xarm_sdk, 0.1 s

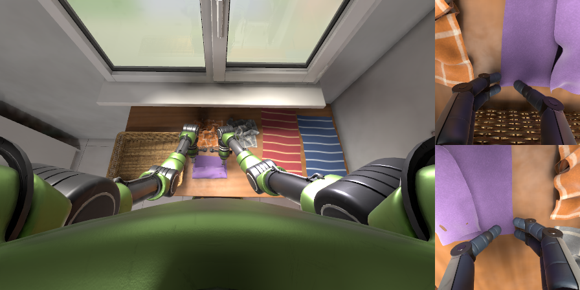R 389 -39 25, 0 0 -100, 100 -6 0, 20, tips 0 -19 145, 12 17 146, -12 18 146. L 400 144 25, 0 0 -100, -100 6 0, 20, tips 0 19 146, 12 -19 147, -12 -18 147. Base. Head 0 69. Camera 90 0 1027, 36 0 -93, 0 -100 0
right.set_servo_cartesian([389.2, -38.9, 25.0, 179.7, 0.0, 86.8])
right.set_gripper_position(134)
right.move_thumb(0.0, -19.3, 145.4)
right.move_index(11.5, 17.4, 146.3)
right.move_middle(-11.5, 18.0, 146.4)
left.set_servo_cartesian([400.2, 143.7, 24.9, -179.8, 0.0, -93.3])
left.set_gripper_position(137)
left.move_thumb(0.0, 19.1, 145.8)
left.move_index(11.5, -18.6, 147.0)
left.move_middle(-11.5, -18.1, 146.8)
base.move(0.0, 0.0, 0.0)
head.move(0.0, 68.7)

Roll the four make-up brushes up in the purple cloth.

right.set_servo_cartesian([388.1, -38.7, 19.8, 179.7, 0.0, 86.8])
right.set_gripper_position(136)
right.move_thumb(0.0, -19.5, 145.5)
right.move_index(11.5, 17.8, 146.4)
right.move_middle(-11.5, 18.5, 147.0)
left.set_servo_cartesian([400.0, 142.9, 19.7, -179.7, 0.0, -93.3])
left.set_gripper_position(138)
left.move_thumb(0.0, 19.8, 145.0)
left.move_index(11.5, -18.4, 147.3)
left.move_middle(-11.5, -17.7, 147.1)
base.move(0.1, 0.0, 0.0)
